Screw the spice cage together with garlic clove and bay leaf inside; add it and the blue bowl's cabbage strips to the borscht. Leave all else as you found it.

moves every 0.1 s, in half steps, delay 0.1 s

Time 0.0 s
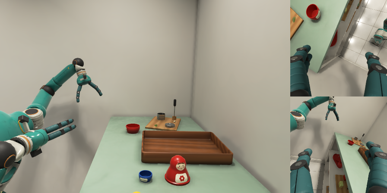C509 R419563422512507599591459492126t500425646i512574647m488574647e378622340 L410554568537590477413525458126t500575645i512426647m488426647e333551587

hold
R500496500 L500496500
R500488500e497486498 L498488499e496486499
R497478501e493472496 L498478499e491472499
R497468501e491464496 L497468501e491462499
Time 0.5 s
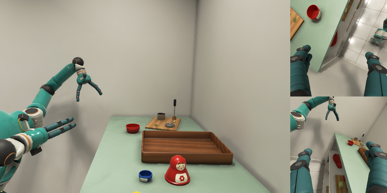C509 R419561422512507599591459492126t500425646i512574647m488574647e378621340 L410552567537590477413525458126t500575645i512426647m488426647e333550587

R500460500e492456497 L499460502e494458498
R500450500e497448498 L500452500e498454499
R500448500e499446497 L500448500e503454499
R500452500499500497500e498452499 L500452500e500458500
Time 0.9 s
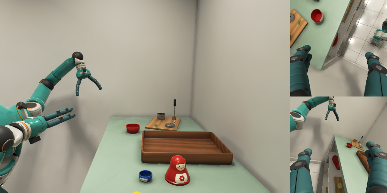C509 R418551422512507599591459492126t500425646i512574647m488574647e377611339 L409543568537590477413525458126t500575645i512426647m488426647e332540587

R500458500e496458499 L500460500499500497500e497460501
R500462500500500500500e494460501 L500460500e497462501
R500458500e497458501 L500458500e500458500
R500460500e497460501 L500460500e500458500
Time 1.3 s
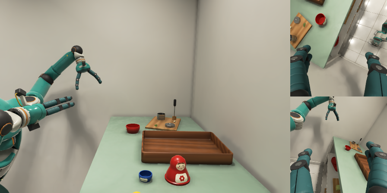C509 R418541422512507599591458492126t500425646i512574647m488574647e377598339 L409532568538590477413526458126t500575645i512426647m488426647e332529587

R500462500e494460501 L500462500e499460502
R498456499e494456501 L500458500e499458502
R498454499e496454502 L500454500e500454500
R500460500e494458501 L500458500e497456501
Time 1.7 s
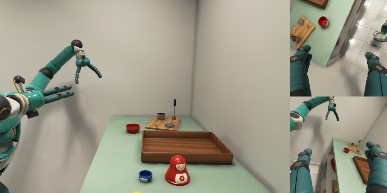C509 R418532422512507599591458492126t500425646i512574647m488574647e376591339 L409523568538589476413526458126t500575645i512426647m488426647e332522587

R500460500e494458501 L498460499e496458502
R500458500e493456503 L497460501e496458502
R500456500e493454503 L499456502e496454502
R500456500e491454503 L500456500e494452501
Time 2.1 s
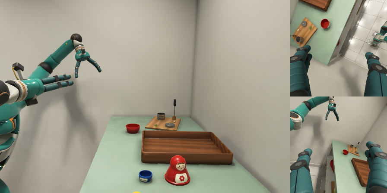C509 R418523422512507599591458492126t500425646i512574647m488574647e375581339 L409514568538589476413526458126t500575645i512426647m488426647e331512587

R500458500501500498500e489454505 L500458500e492452502
R500462500e487456505 L500462500e492452502
R500460500e487454505 L500462500e492452502
R500466500e486456507 L501464498e491452503
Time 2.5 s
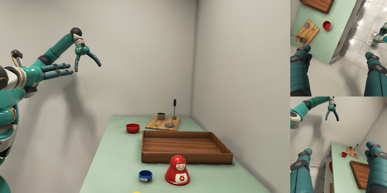C509 R418514422512507599590458492126t500425646i512574647m488574647e373571340 L409505568538590477413526458126t500575645i512426647m488426647e330502588

R503478499499500502500e479466510 L503476499e488454504
R504490498e483478508 L504488501501500503500e492464502
R504502501501500503500 L506500499
hold
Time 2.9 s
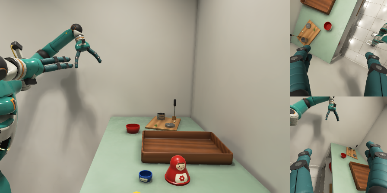C509 R418510422512507599591458492126t500425646i512574647m488574647e369564342 L409501568537590477413525458126t500575645i512426647m488426647e328492588

L500498500
hold
hold
R498498499 E500513
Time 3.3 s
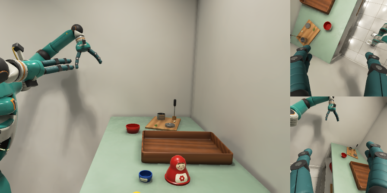C509 R419510422512507599591459492126t500425646i512574647m488574647e369564343 L410501568537590477413525458126t500575645i512426647m488426647e328492588

hold
hold
hold
hold
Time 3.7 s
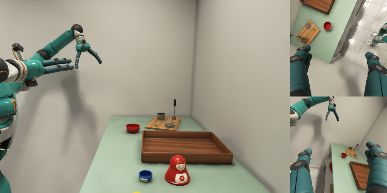C509 R419510422512507599591459492126t500425646i512574647m488574647e369564342 L410501568537590477413525458126t500575645i512426647m488426647e328492588

hold
E498501
E483505
E454514
E420524
E390532
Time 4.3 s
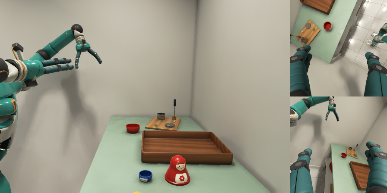C509 R419510422512507599591459492126t500425646i512574647m488574647e369564342 L410501568537590477413525458126t500575645i512426647m488426647e328492588

E373537
E371538
E384534
E411526
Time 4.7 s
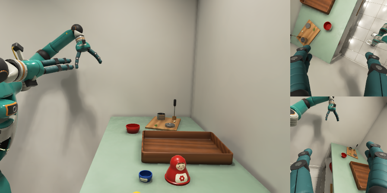C509 R419510422512507599591459492126t500425646i512574647m488574647e369564342 L410501568537590477413525458126t500575645i512426647m488426647e328492588

E447516
hold
hold
hold
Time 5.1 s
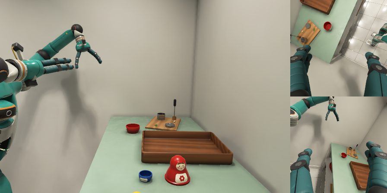C509 R419510422512507599591459492126t500425646i512574647m488574647e369564342 L410501568537590477413525458126t500575645i512426647m488426647e328492588

hold
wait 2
B501501499
B506505492
B516512480
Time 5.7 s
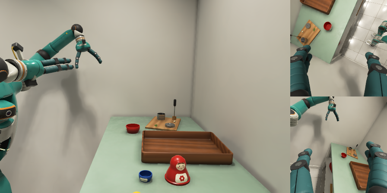C509 R419510422513507599591459491126t500425646i512574647m488574647e369564343 L411501567537590477413525459126t500575645i512426647m488426647e330492589

B526519468
B534525459
B538528455
B537528454
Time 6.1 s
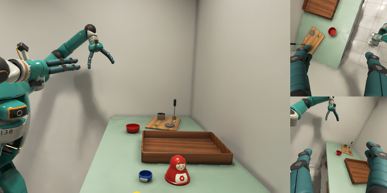C509 R428510419523507597590459482126t500425646i512574647m488574647e369564344 L435501564534590473409525467126t500575645i512426647m488426647e351492593

B534526457
B528521465
B519514476
B509507489
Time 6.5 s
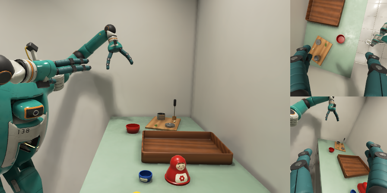C509 R438510415534507594587459472126t500425646i512574647m488574647e371564348 L462502558530590469405524479126t500575645i512426647m488426647e384492597

B504504494
B506508489
B512516479
B518523471
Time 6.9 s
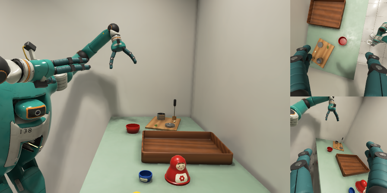C509 R438510413537506593586459469126t500425646i512574647m488574647e371564349 L467500555530590468405525482126t500575645i512426647m488426647e393492597

B523528465
B526531462
B526531461
B524529462
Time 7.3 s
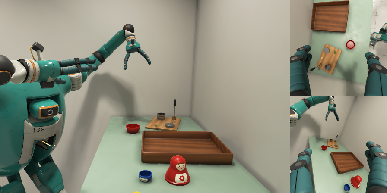C509 R446510411547507588582459460126t500425646i512574647m488574647e371564354 L490501550526590465403525492126t500575645i512426647m488426647e418492599

B522526466
B518522473
B512515481
B506508490
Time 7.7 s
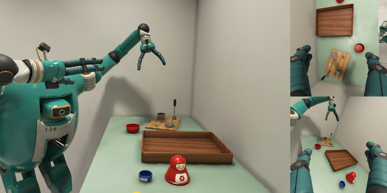C509 R453510409556507583577459452126t500425646i512574647m488574647e372564360 L511502542522590463403524502126t500575645i512426647m488426647e447492598

hold
hold
hold
hold
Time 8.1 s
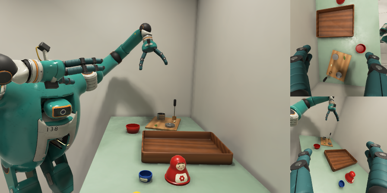C509 R452510409556507583577459451126t500425646i512574647m488574647e372564361 L511501542522590463403525502126t500575645i512426647m488426647e448492598

hold
hold
hold
E503500
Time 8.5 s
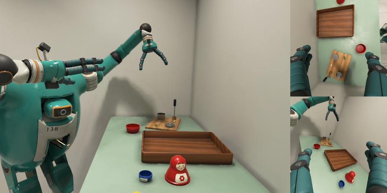C509 R452510409556507583577459451126t500425646i512574647m488574647e372564360 L511501542522590462403525502126t500575645i512426647m488426647e448492598

E520498
E550497
E584494
E611493
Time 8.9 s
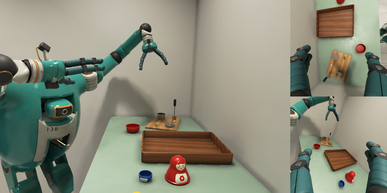C509 R452510409556507583577459451126t500425646i512574647m488574647e372564361 L511501542522590462403525502126t500575645i512426647m488426647e448492598

E625492
E622492
E602493
E569496
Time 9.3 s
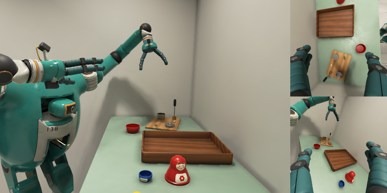C509 R452510409556507583577459451126t500425646i512574647m488574647e372564361 L511501542522590462403525502126t500575645i512426647m488426647e448492598

hold
hold
hold
hold
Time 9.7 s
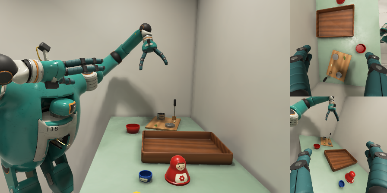C509 R452510409556507583577459451126t500425646i512574647m488574647e372564361 L511501542522590462403525502126t500575645i512426647m488426647e448492598

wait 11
Rt500501500i500499500m500499500 L500502500500498500500t500499500i500501500m500501500
R502506498500506506500t500509500i500491500m500491500 L500510502500490504500t500491500i500509500m500509500
R506512494497512516500t500512500i500488500m500488500 L498522504497478512500t500488500i500512500m500512500
R511522489497522528500t500511500i500489500m500489500 L498540508495460520500t500489500i500511500m500511500
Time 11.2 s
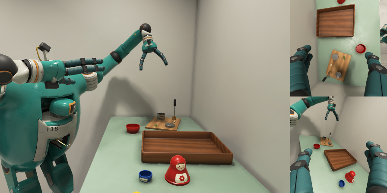C509 R453511409557508582577461450126t500428646i512571647m488571647e371564360 L511502542522590463403524499126t500573646i512429647m488429647e447492598

R513528481496534536500t500508499i500490499m500490499 L497556514495440526500t500492500i500511500m500511500
R514536469496546546500t500507500i500489500m500489500 L495572516494424532500t500493500i500511500m500511500
R512536457497554552500t500506500i500489500m500489500 L495582518492414536500t500494500i500511500m500511500
R509530444500562550500t500506500i500495500m500495500 L497584520492408536500t500494500i500511500m500511500
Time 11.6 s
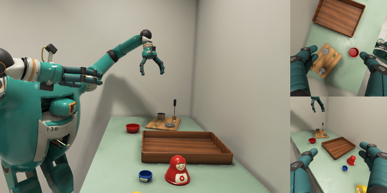C509 R456517404571527565570479432098t500441646i512556647m488556647e362554354 L510514545519593468410505458099t500560646i512444647m488444647e441489599

R503524432500566546500t500507500i500496500m500496500 L499584520494406534500t500494500i500511497m500511497
R496512422500570542500t500503500i500500499m500500499e469412486 L501584520496404532500t500493500i500511493m500511493
R484504419502572536500t500503501i500493500m500493500e482420495 L503582520499404530500t500492500i500512487m500512487
R467502428503572530500t500500499i500498500m500498500 L505584520499404528500t500491497i500512486m500512486
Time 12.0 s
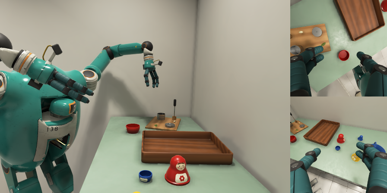C509 R456523386579557522527500404085t500447646i512550646m488550646e351530349 L510535550514596477469482406074t500551646i512460642m488460642e436482596

R453504442501566524500t500501499i500498500m500498500 L505582520499404524500t500491494i500511491m500511491
R444508461499556518500t500512499i500492500m500492500 L507582520501402522500t500491491i500510496m500510496e525490483
R445510479499544514500t500503500i500501500m500501500 L511580521503402522500t500490488i500503499m500503499
R454512494500530508500 L513580521503400520500t500489489i500505499m500505499
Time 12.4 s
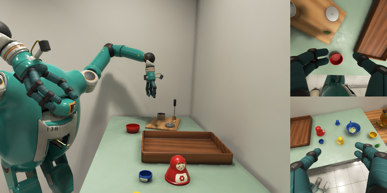C509 R445525374571569487481501402073t500453645i512544647m488544647e344519350 L512553554509599486543483411049t500539639i512473631m488473631e442480592

R468512502500518504500 L515578521505400516500t500491492
R482508503 L515580521507400514500t500493497
L517576521507404512500t500494499i500501500m500501500
L517568519508412510500t500504503i500502499m500502499
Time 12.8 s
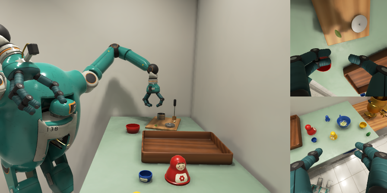C509 R439527373568570479470500405079t500452645i512547647m488547647e341517351 L515569558505600493590493457036t500529629i512476631m488476631e450481589

L515556517508426508500t500497500i500501500m500501500
L509540510506446504500i500500501m500500501
L506526506504466502500i500499500m500499500
L504512504502484500500
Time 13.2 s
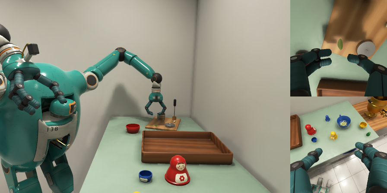C509 R440527373568571479470500405079t500451645i512547647m488547647e341517351 L518581562500600499599500511032t500526630i512477630m488477630e458486588

L502504502500494500500
hold
hold
L500510498
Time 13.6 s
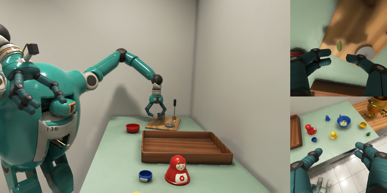C509 R439527373568571479470501405079t500451645i512547647m488547647e341517351 L518583563500600500598500518031t500525630i512476630m488476630e459488588

L502524498
L504542500500498500500
L506554500
L504556498
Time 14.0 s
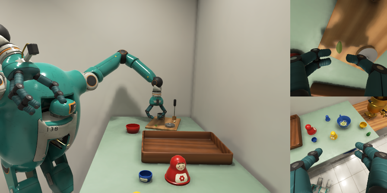C509 R439527373568571479470501405079t500451645i512547647m488547647e341517351 L519590563500600500598500519031t500525630i512476630m488476630e463493589

L502548498
L500532500
L500518500
hold
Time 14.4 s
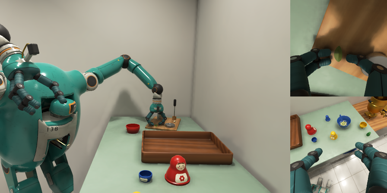C509 R440527373568571479470501405079t500451645i512547647m488547647e341517351 L520598562500600500598500519031t500525630i512476630m488476630e465498590

hold
Lt500497500i500504500m500504500
Lt500496500
Li500504500m500504500
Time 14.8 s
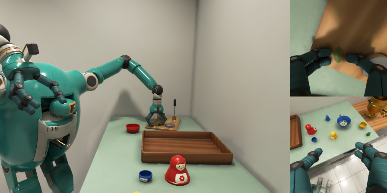C509 R439527373568571479470501405079t500451645i512547647m488547647e341517351 L520599562500600500598500519027t500523629i512479630m488479630e465498590

L498504500t500497500i500504500m500504500
Lt500497500i500504500m500504500
L498502500i500504501m500504501
Lt500497501i500504501m500504501
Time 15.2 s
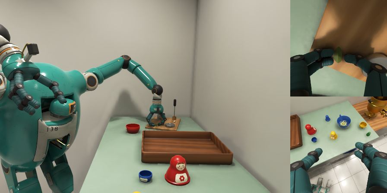C509 R439527373568571479470501405079t500451645i512547647m488547647e341517351 L520599562500600500598500519021t500520629i512482630m488482630e465498590

Lt500497500i500505500m500505500
Lt500496500i500505500m500505500
Lt500496500i500505500m500505500
Lt500496500i500505500m500505500
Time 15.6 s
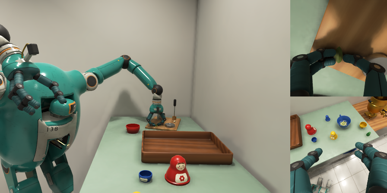C509 R439527373568571479470501405079t500451645i512547647m488547647e341517351 L520599562500600500598500519012t500517629i512487630m488488631e465498590

Lt500496500i500505500m500505500
L502502502t500496500i500505500m500505500
Lt500496500i500505500m500505500
Lt500500499i500501499m500501499
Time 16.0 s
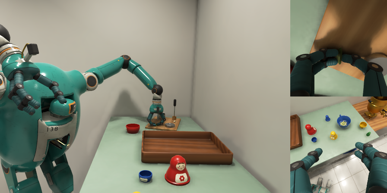C509 R439527373568571479470501405079t500451645i512547647m488547647e341517351 L520599562500600500598500519005t500513629i512491631m488491631e465498590

Lt500499498i500502498m500502498
L502502500
Lt500497499i500503499m500503499
hold
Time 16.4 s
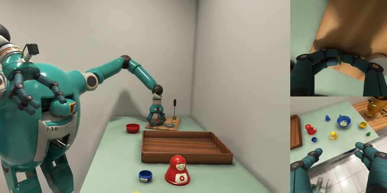C509 R439527373568571479470501405079t500451645i512547647m488547647e341517351 L520599562500600500598500519004t500513628i512492630m488492630e465498590

hold
L500496500
L500490500
L502478502
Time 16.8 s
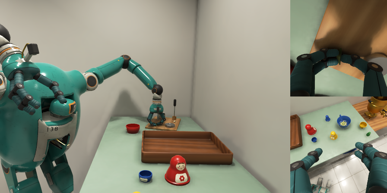C509 R439527373568571479470501405079t500451645i512547647m488547647e341517351 L520598562500600500598500519003t500512628i512492631m488493631e465498590

L502466504502502498500
L505456514504512494500
L509450528506526492500
L514454547513542487500
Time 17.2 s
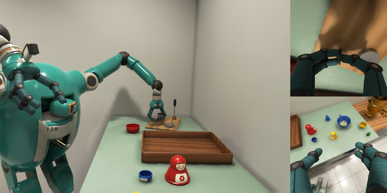C509 R439527373568571479470501405079t500451645i512547647m488547647e341517351 L521589566504600503599496509002t500512628i512492630m488493631e461490589

L519462563519556481500
L522474575525566479500
L524482583531572479500
L524490587535574482500
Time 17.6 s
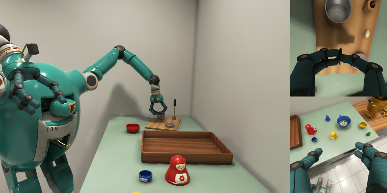C509 R439527373568571479470501405079t500451645i512547647m488547647e341517351 L526582582523596515591485460002t500512628i512492630m488493631e455481587

L524494585539572484500
L522502575539564486500
L519510565535554490500e502500498
L512516549526538493500t500498500i500503498m500503498e506508502
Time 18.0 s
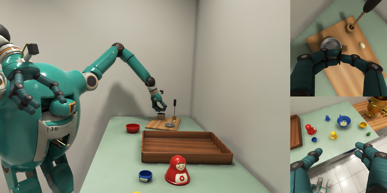C509 R439527373568571479470501405079t500451645i512547647m488547647e341517351 L531582597540588524563493423002t500512628i512492630m488493631e454479585

L507516530516524495500
L503512514508512496500
L504510504
hold
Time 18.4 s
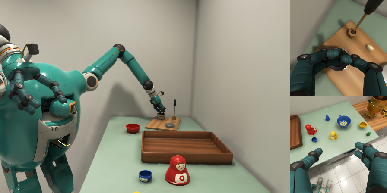C509 R439527373568571479470501405079t500451645i512547647m488547647e341517351 L533585603547584527550500413002t500512629i512493630m488493630e455481586

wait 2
Lt500499500i500502499m500502499
L500498500i500501500m500501500
L500496500t500501500i500499500m500499500
Lt500502500i500498500m500498500
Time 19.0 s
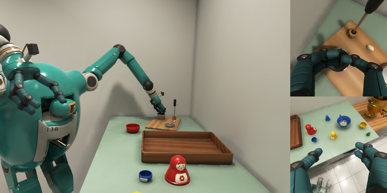C509 R439527373568571479470501405079t500451645i512547647m488547647e341517351 L533585603547584527550500413002t500512629i512493630m488493630e455481586

L500498500t500504500i500496500m500496500
L500496500t500505500i500495500m500495500
L498490500t500512501i500486500m500486500
L498484498t500509501m500487500
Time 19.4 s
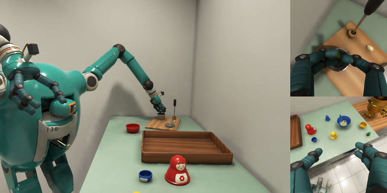C509 R439527373568571479470501405079t500451645i512547647m488547647e341517351 L533584603547584527550500413009t500516629i512489630m488490631e455481586

L506474494498498504500
L517466487493494512500
L533466474485490519500
L548474458479488527500
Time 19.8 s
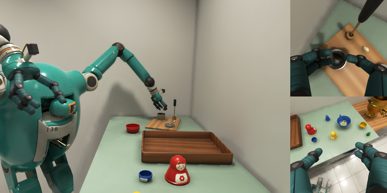C509 R439527373568571479470501405079t500451645i512547647m488547647e341517351 L534579602543586526552500415030t500525630i512477630m488477631e454479585

L561494449472486535500
L565514445470484539500
L558532451474486535500
L550540460481486529500
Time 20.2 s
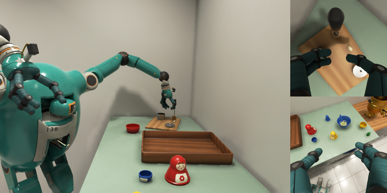C509 R439527373568571479470501405079t500451645i512547647m488547647e341517351 L546577591519598511561497421031t500525630i512477631m488477631e464497590

L533536472489490521500
L519526483493494516500
L510512492
hold
